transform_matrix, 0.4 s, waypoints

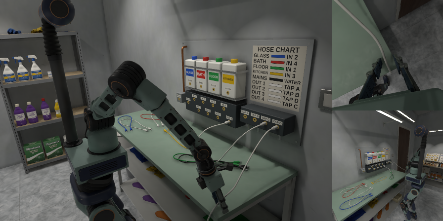R 352 -412 36, 31 -7 -95, -24 -97 0, 42. Base. Camera -195 -960 700, 48 82 -32, 85 -52 -6
matrix: 0.922 -0.237 0.306 0.352 -0.226 -0.972 -0.071 -0.412 0.314 -0.004 -0.949 0.036; gripper: 0.042
base: 0.000 0.000 0.000

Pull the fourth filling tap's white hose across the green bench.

matrix: 0.922 -0.239 0.305 0.352 -0.228 -0.971 -0.072 -0.412 0.314 -0.004 -0.950 0.036; gripper: 0.001
